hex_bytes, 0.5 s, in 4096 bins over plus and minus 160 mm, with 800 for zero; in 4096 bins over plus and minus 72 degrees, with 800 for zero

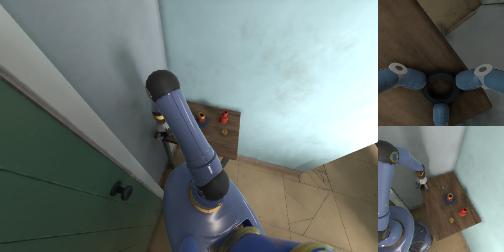R -166 744 474, -1 100 0, -99 -1 -10, 36, tips 0 -26 132, 22 13 132, -23 13 132. Base. Camera 1546, 0 81 59, 100 0 0

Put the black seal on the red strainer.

7CD766669800800800D9F800800800800800800800800800800800800
